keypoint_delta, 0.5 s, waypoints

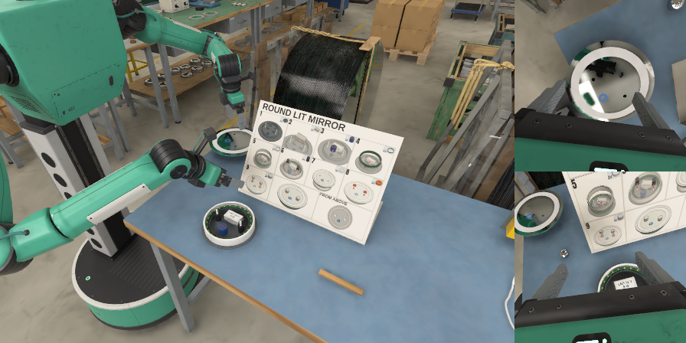R -106 545 650, 46 70 55, 77 -1 -63, 110. L -96 574 1018, 4 100 4, 43 2 -90, 110. Base. Camera 686, -1 63 77, 100 2 0

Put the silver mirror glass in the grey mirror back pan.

R462493603427538453460539504 L499496522464499484561499508
